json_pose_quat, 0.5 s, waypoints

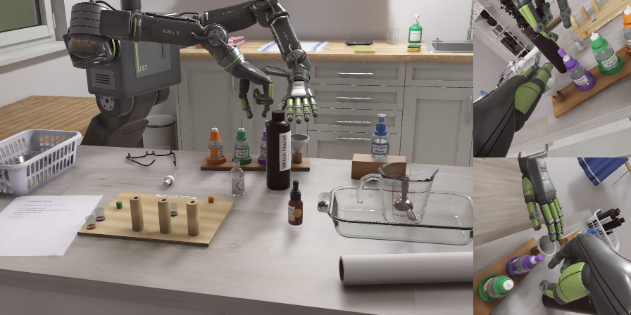R 584 -134 156, 11 -10 -99, 66 75 0, 12, tips 15 28 125, 15 65 126, 6 44 74, -10 41 66, -22 39 60. L 607 19 79, 14 -24 -96, -48 83 -28, 29, tips 55 -104 74, 27 -143 97, 5 -153 102, -18 -145 97, -40 -122 85. Base. Camera 1344 -1300 512, -55 77 -32, 82 57 -3
{"right": {"position": [0.584, -0.134, 0.156], "rotation": [0.068, 0.353, 0.933, -0.026], "gripper": 0.012, "thumb": [0.015, 0.028, 0.125], "index": [0.015, 0.065, 0.126], "middle": [0.006, 0.044, 0.074], "ring": [-0.010, 0.041, 0.066], "little": [-0.022, 0.039, 0.060]}, "left": {"position": [0.607, 0.019, 0.079], "rotation": [0.038, -0.259, 0.955, -0.138], "gripper": 0.029, "thumb": [0.055, -0.104, 0.074], "index": [0.027, -0.143, 0.097], "middle": [0.005, -0.153, 0.102], "ring": [-0.018, -0.145, 0.097], "little": [-0.040, -0.122, 0.085]}, "base": [0.000, 0.000, 0.000]}

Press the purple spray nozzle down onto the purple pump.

{"right": {"position": [0.562, -0.208, 0.142], "rotation": [0.069, 0.359, 0.930, -0.027], "middle": [0.006, 0.044, 0.072], "ring": [-0.010, 0.041, 0.064], "little": [-0.021, 0.039, 0.060]}, "left": {"position": [0.585, -0.074, 0.093], "rotation": [0.032, -0.318, 0.944, -0.081], "gripper": 0.030, "thumb": [0.056, -0.103, 0.074], "index": [0.026, -0.143, 0.098], "middle": [0.004, -0.153, 0.102], "ring": [-0.017, -0.144, 0.098]}, "base": [0.001, 0.000, 0.000]}
